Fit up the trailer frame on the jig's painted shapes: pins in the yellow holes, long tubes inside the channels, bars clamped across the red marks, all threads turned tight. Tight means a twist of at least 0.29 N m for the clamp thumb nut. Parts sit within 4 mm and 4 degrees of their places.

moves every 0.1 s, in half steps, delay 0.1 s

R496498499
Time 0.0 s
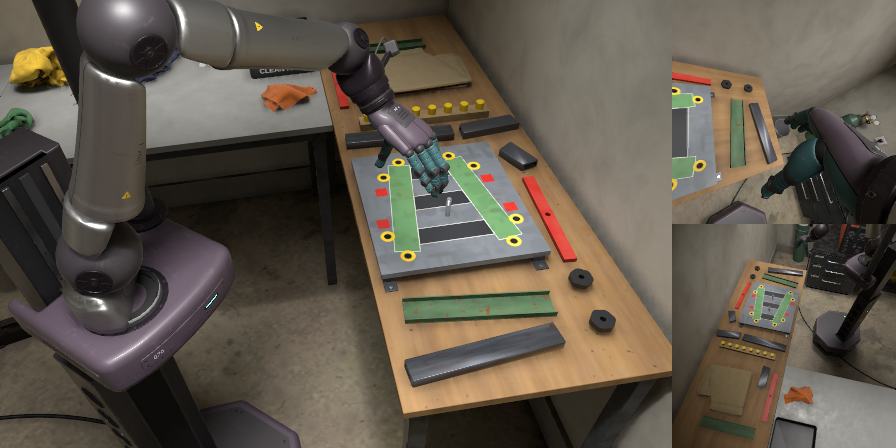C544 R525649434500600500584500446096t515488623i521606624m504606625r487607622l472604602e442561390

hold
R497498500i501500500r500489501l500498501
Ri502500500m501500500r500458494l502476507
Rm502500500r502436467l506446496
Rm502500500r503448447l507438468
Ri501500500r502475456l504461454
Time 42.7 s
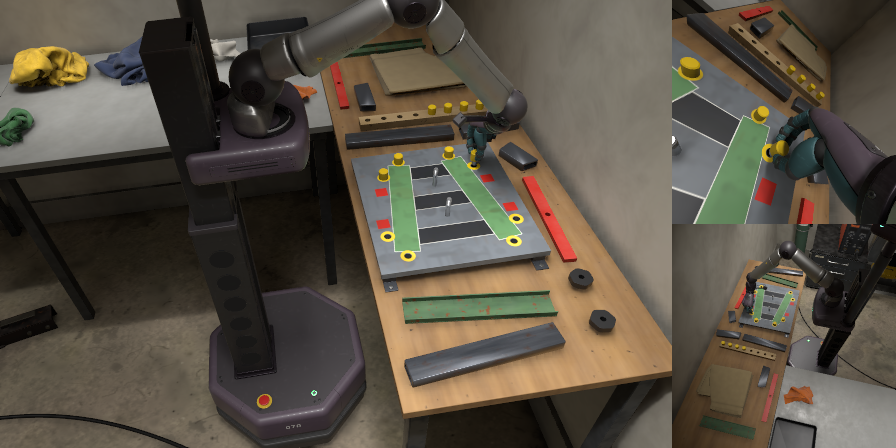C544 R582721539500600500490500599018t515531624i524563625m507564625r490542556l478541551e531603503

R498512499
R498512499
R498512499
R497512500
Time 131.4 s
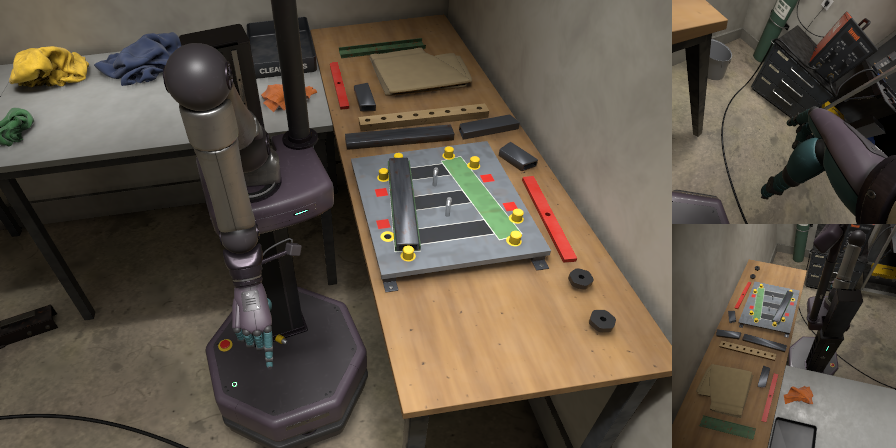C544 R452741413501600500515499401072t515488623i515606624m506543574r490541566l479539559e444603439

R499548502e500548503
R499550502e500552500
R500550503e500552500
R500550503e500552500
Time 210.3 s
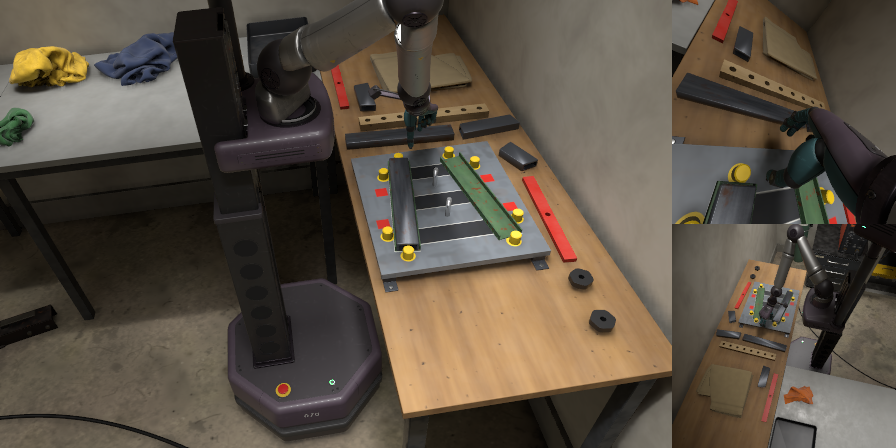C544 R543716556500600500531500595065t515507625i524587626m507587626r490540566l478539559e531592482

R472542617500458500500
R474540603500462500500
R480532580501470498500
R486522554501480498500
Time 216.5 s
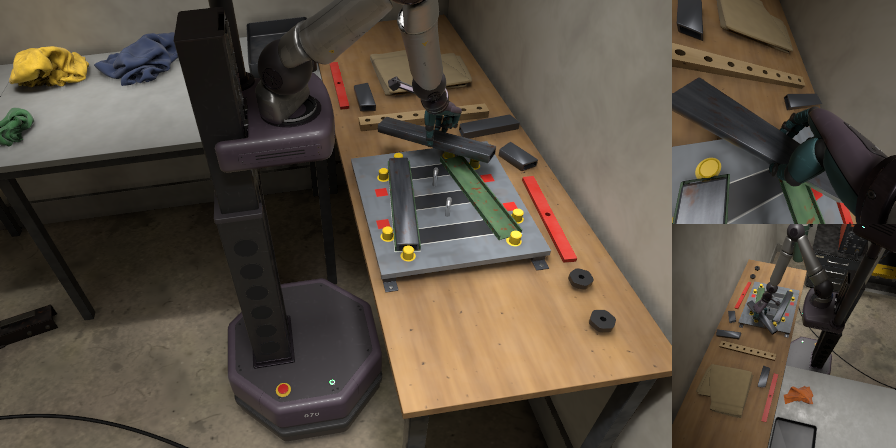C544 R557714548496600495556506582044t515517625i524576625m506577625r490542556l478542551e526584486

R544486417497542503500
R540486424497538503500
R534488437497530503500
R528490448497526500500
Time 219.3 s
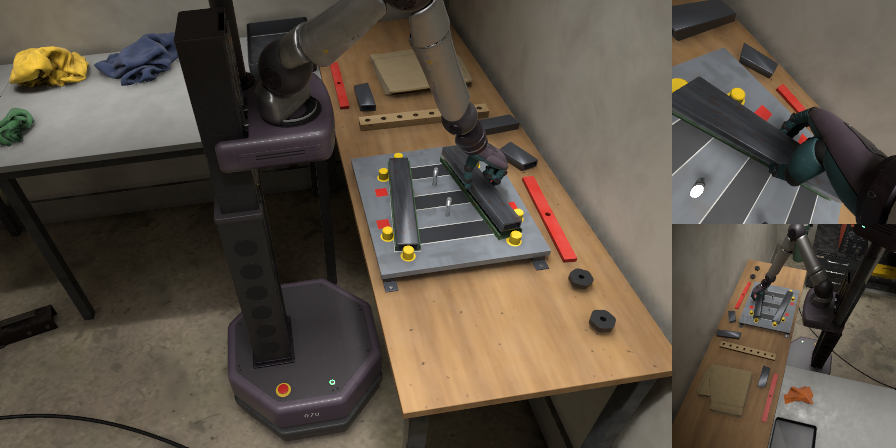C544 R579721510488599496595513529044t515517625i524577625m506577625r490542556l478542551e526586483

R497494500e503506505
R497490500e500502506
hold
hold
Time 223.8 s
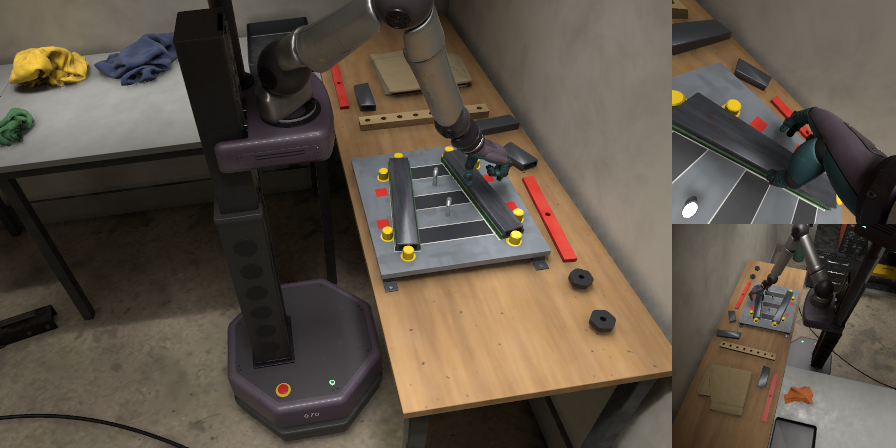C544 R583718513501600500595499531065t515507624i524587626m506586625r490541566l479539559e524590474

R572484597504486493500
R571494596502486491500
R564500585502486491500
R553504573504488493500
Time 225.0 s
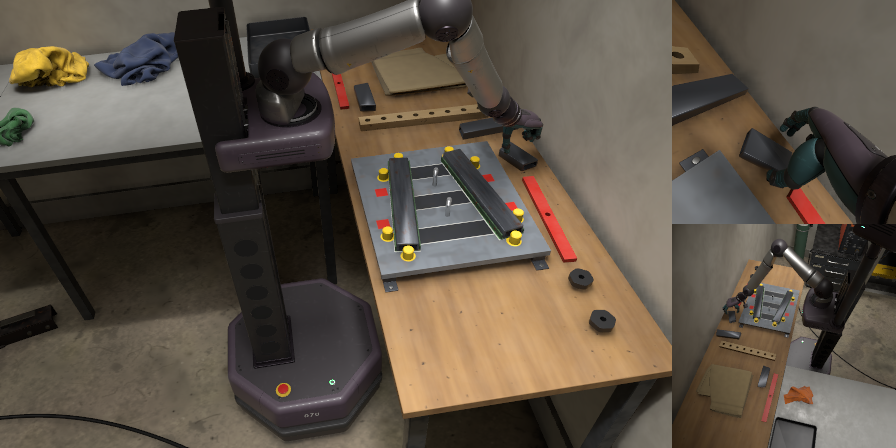C544 R615726555512599507585487550065t515507624i524587626m506587625r490541566l479539559e545608498

hold
R498500499
hold
hold
R497506497500498500500
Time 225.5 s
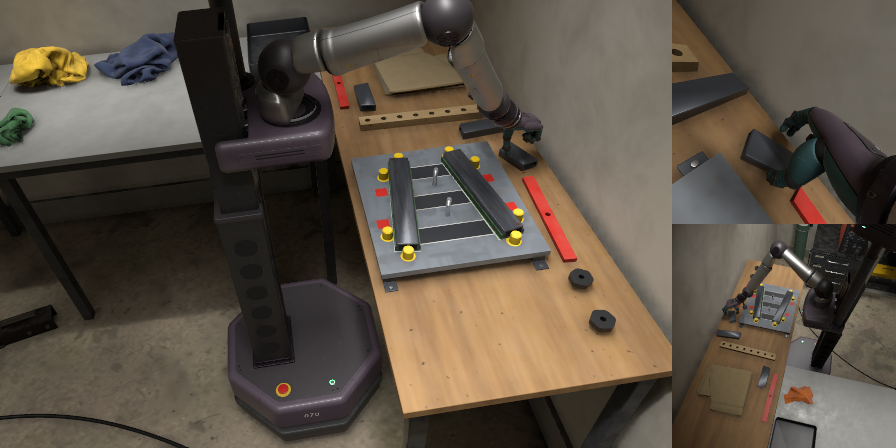C544 R615727555512599507585486550065t515507624i524587626m506587625r490541566l479539559e547610498

R497516497
R497530497500498500500
R501538498500498500500
R501538498
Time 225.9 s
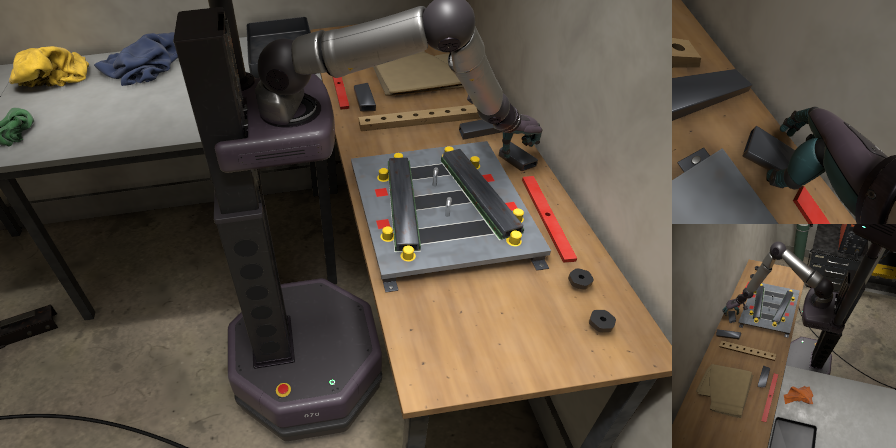C544 R615731555512599507585486551065t515507624i524587626m506587625r490541566l479539559e547613498

R503530500
hold
R499506502
R497500500
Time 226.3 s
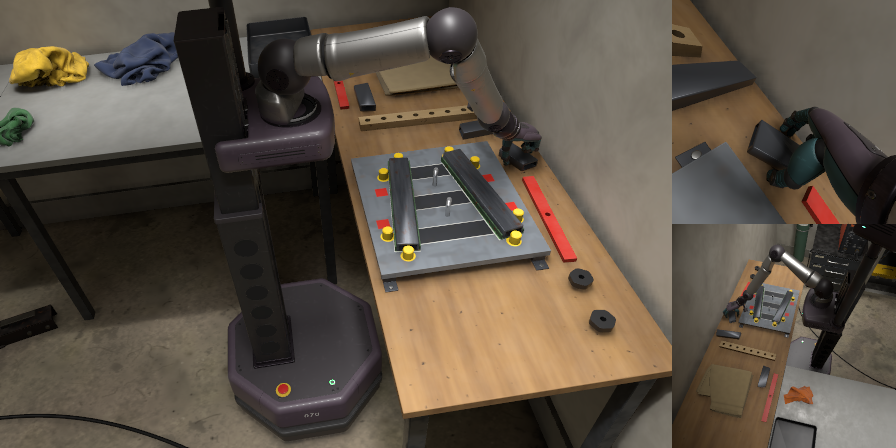C544 R616736555512599507584486552065t515507624i524587626m506587625r490541566l479539559e549618497

Rt500507500i500495500m500494500
Rt500513500i500488500m500488500
Rm500488500
Rt500510500i500489500m500490500
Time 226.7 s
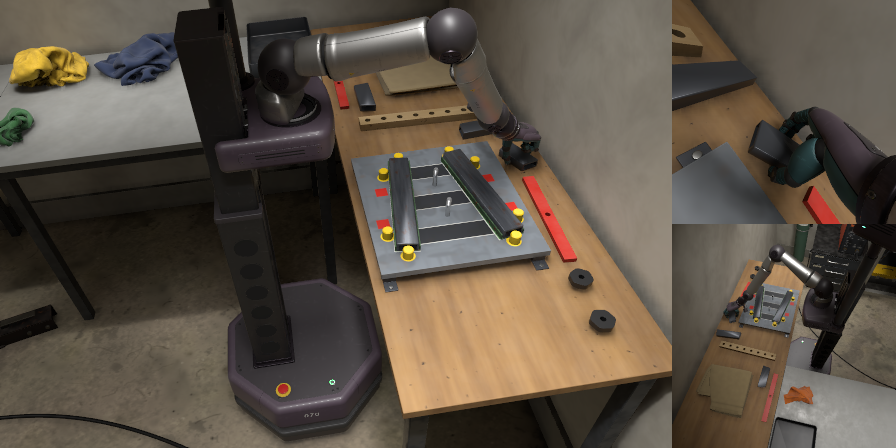C544 R615736555512599507584486552050t515515624i524579626m506579626r490541566l479539559e549619497

Rt501510498i499496499m500496498r500500499l500500499
Rt502527494i499489498m499489496r500500497l500500498
Rt504543485i498482495m499481492l501500497
Rt504542485i498480495m499480493r500500497
R498496499t505544484i498476494m499476492r500500497l501501498
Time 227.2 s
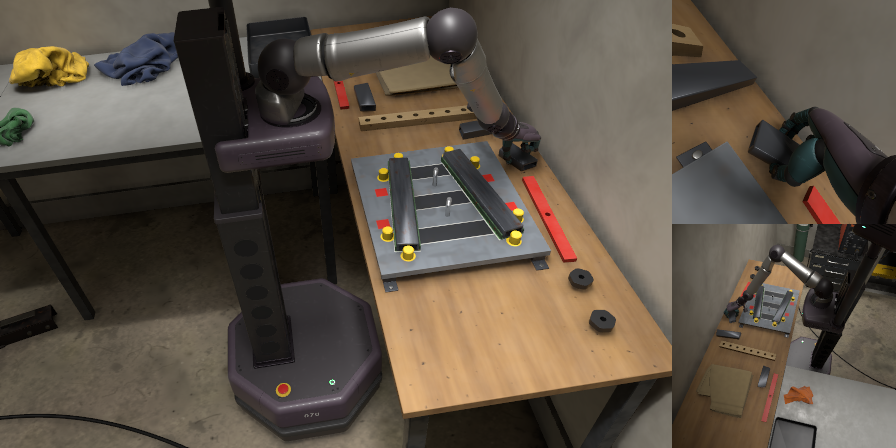C544 R615736555512599507584486552045t515518624i524578625m506578625r490541564l479539557e549619497

R498488499l500500498
R497478497m500476492r500500497l500500498
R497468497t504542485i498478495m500478493l500500498
R497458497t503539487i498480496m500481494r500500497l500501498
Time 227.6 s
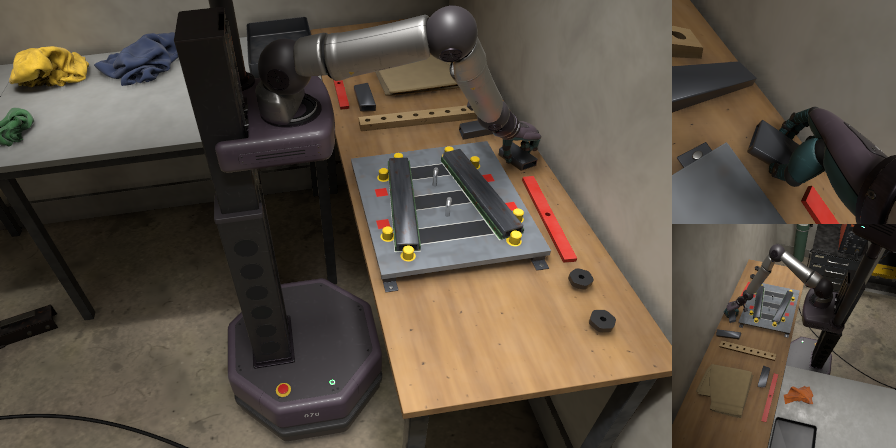C544 R615735555511599507584487552045t515517624i524577625m506577625r491541561l479540555e549618497

R494438498501504498500t503536489i498482497m499482495l500501498
R487426497500508500500t502534490i498484497m500484495r499501497l500501498
R477430494500520500500t502532491m500484496l500501498e476424532
R464448490500530500500t502530492i499485497m500485496e477430546
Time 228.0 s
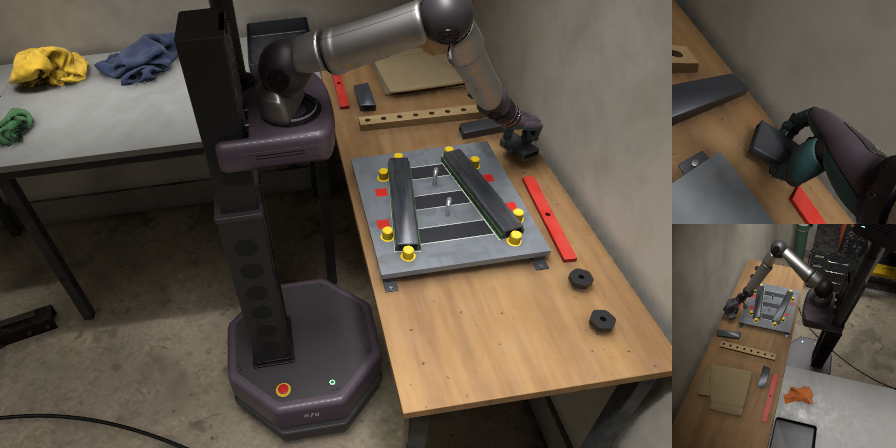C544 R614725555512599507586486549045t515517624i523577626m506577625r490541558l479541552e546609498

R455466488500538500500t502529492i499486497r500501499e480438559
R450474485500542500500m499485496e478442570
R449476483500544500500r500502499e477446572
R447476482500546500500t502532491i499484497m499484495e475452570
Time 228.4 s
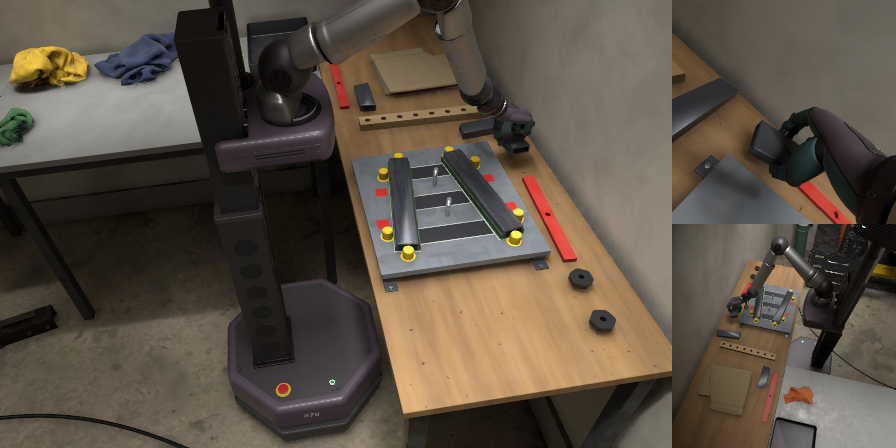C544 R607719553513599504595486529045t515517624i524577625m506577625r490542556l478542551e542598506

R447476482500546500500t502534490m500483495e475458568
R447478482499546502500i499483497e474464562
R446480483497546500500e477470559
R446482483497546500500e478474552
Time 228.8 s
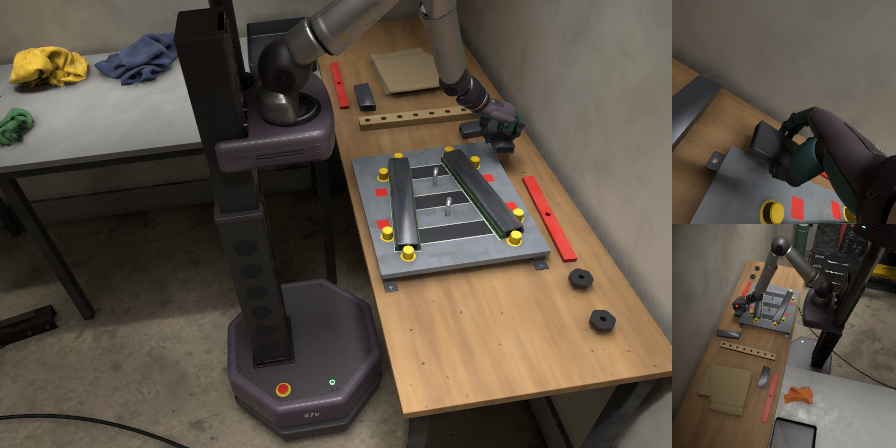C544 R598716550514599501599486501045t515517624i524577625m507577625r490543556l478542551e538590517

R446482483500546500500i498484497e479478547
R447484482500546500500e479482540
R447484482500546500500t503533491m499484495
R446486483499546502500
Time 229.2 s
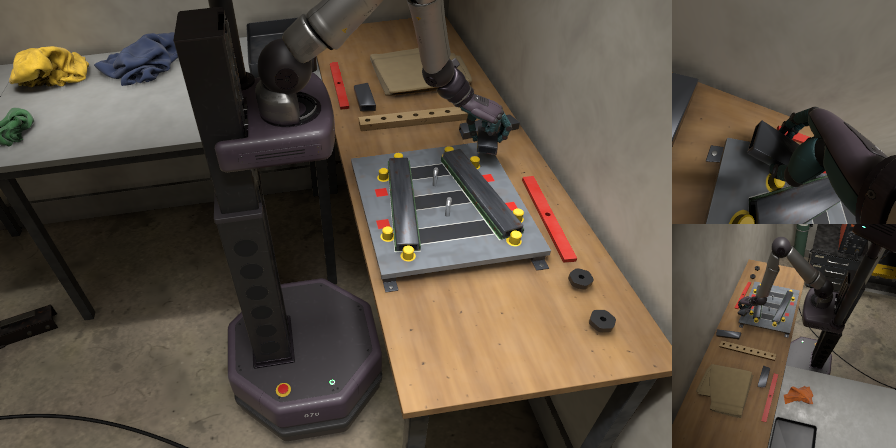C544 R589713547514599497596486474045t514517624i524577626m507577625r490543556l478542551e534585525

R448484485500546500500
R448484485500546500500
R447486482500546500500
R447486482500546500500
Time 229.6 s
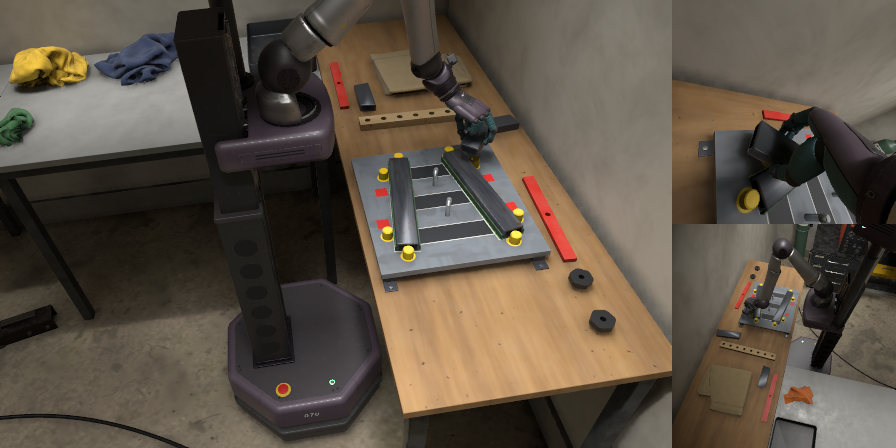C544 R580711544512599493585486449045t514517624i524577626m507577625r490543556l478542551e531583530

R447486482499546502500
R446484483499546502500
R446486483499546502500
R447486482500546500500
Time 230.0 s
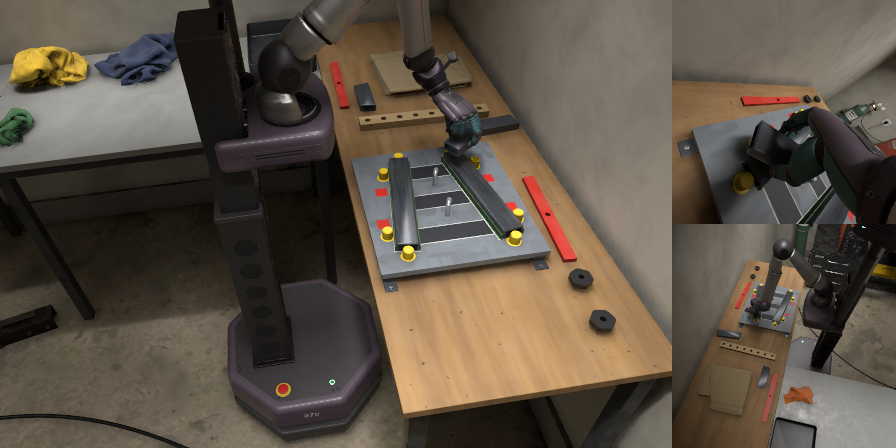C544 R571709541510599490567486427045t514517624i524577626m507577625r490543556l478542551e530582532

R449490483500544500500
R450492485500544500500
R456494484500538500500
R462498486500534500500
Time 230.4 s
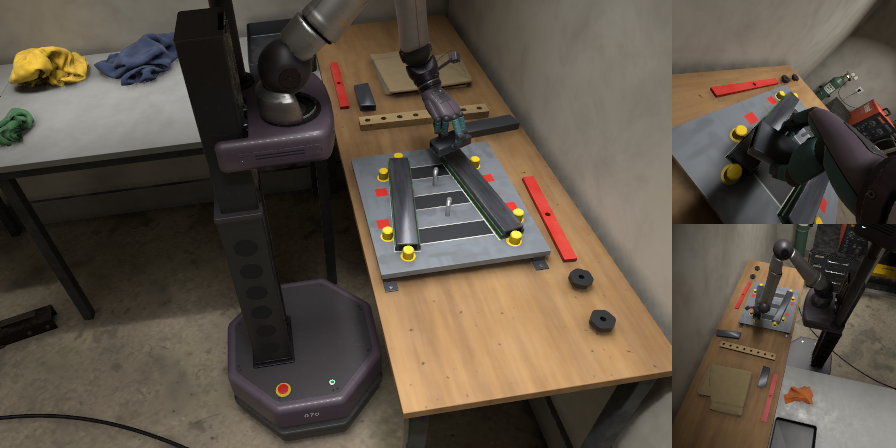C544 R562708539507599487545486412045t514517624i524577626m506577625r490543556l478542551e529582534

R466500487500530500500
R466504487502530501500
R468504489502528501500
R471506488500526500500
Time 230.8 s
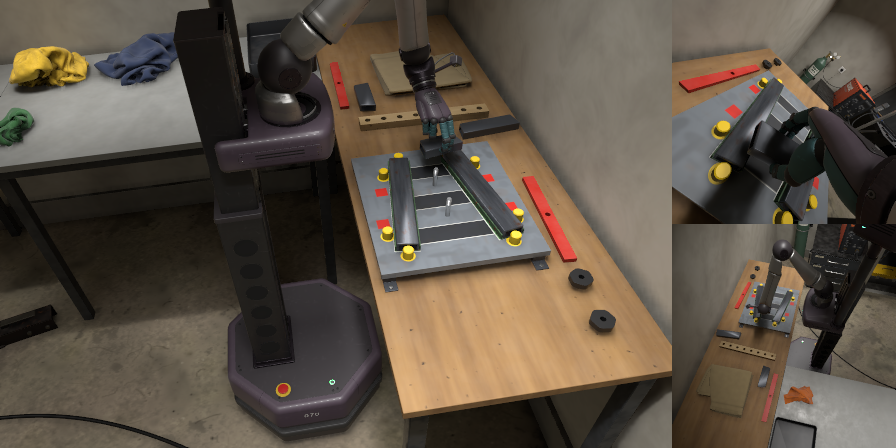C544 R556709537504599487528486405045t514517624i524577626m506577625r490543556l478542551e530582534

R474518491500524500500
R478534492500520500500
R485540493t504533491
R491536495500506500500
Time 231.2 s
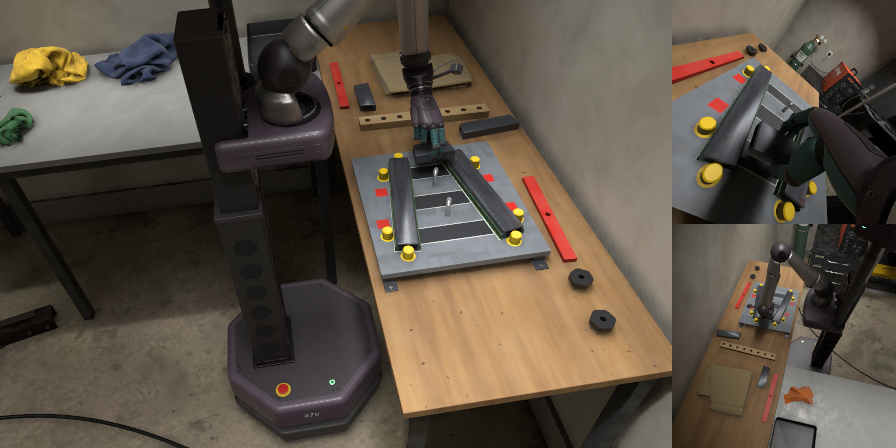C544 R552713535502599486515486402045t514517624i524577626m506577625r490543556l478542551e532585534

R495522496
hold
hold
hold
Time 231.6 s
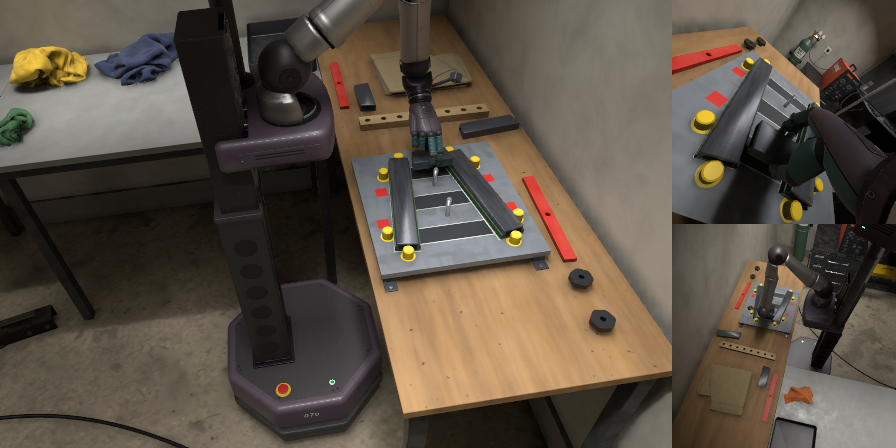C544 R552718535502599486513486402045t515517624i524577626m506577625r490543556l478542551e535590536

hold
R498498499497500500500
R497500500494502500500
R497504500494502500500
R498508499
R498510499
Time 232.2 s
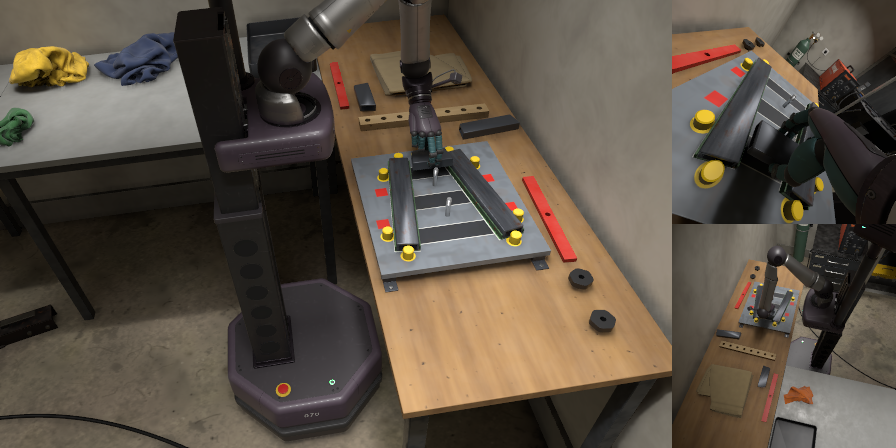C544 R551718535501599484513484402045t515517624i524577626m506577625r490543556l478542551e536591537

R498510499
R498510499
R498510499
R498510499
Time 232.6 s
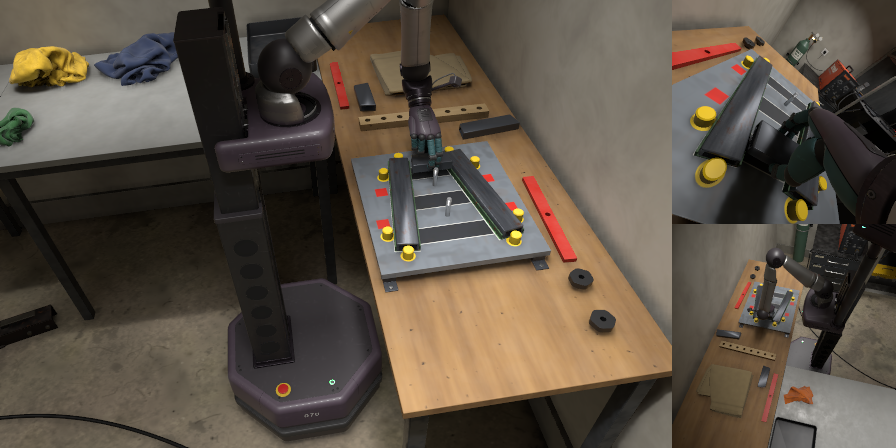C544 R551721535501599483513483402045t515517624i524577626m506577625r490543556l478542551e537593538

R498510499
R497510500
R499510502
R497510503
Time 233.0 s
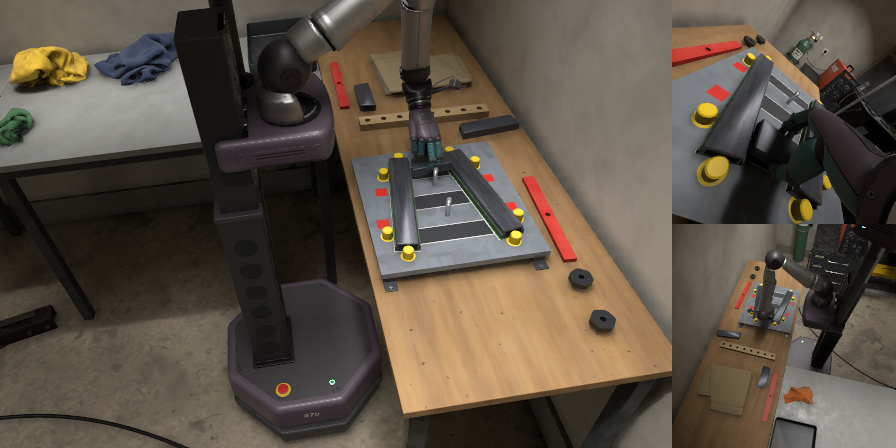C544 R551723535502599483512483402045t515517624i524577625m506577625r490543556l478542551e538595539

R499512502
R498496499
Rt503535489i498482496m499482494
hold
